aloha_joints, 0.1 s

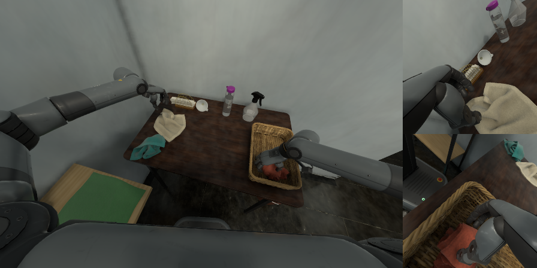R joints 16 86 -46 125 82 -53 -42, 393 -302 752, -5 -31 -95, 13 94 -31, 56, tips 17 11 124, 27 82 125, 6 84 125, -16 81 121. L joints 58 67 -65 92 81 -44 6, 675 246 878, -1 -1 -100, -85 53 0, 41, tips 17 -18 124, 26 -76 125, 6 -76 125, -15 -76 121. Torso joints 611. Base. Head 3 53. Camera 124 4 1357, 60 3 -80, 5 -100 0
[1.018, 1.165, -1.126, 1.597, 1.415, -0.760, 0.102, 0.43, 0.017, -0.018, 0.124, 0.026, -0.076, 0.125, 0.006, -0.076, 0.125, -0.015, -0.076, 0.121, 0.281, 1.493, -0.801, 2.189, 1.428, -0.928, -0.734, 0.59, 0.017, 0.011, 0.124, 0.027, 0.082, 0.125, 0.006, 0.084, 0.125, -0.016, 0.081, 0.121, 0.611, 0.000, 0.000, 0.000, 0.049, 0.921]

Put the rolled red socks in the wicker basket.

[1.018, 1.166, -1.126, 1.598, 1.415, -0.760, 0.102, 0.43, 0.017, -0.018, 0.124, 0.026, -0.075, 0.125, 0.006, -0.075, 0.125, -0.015, -0.076, 0.121, 0.287, 1.490, -0.809, 2.191, 1.405, -0.945, -0.716, 0.40, 0.018, 0.024, 0.122, 0.026, 0.075, 0.124, 0.006, 0.079, 0.124, -0.016, 0.077, 0.121, 0.611, 0.000, 0.000, 0.000, 0.049, 0.920]
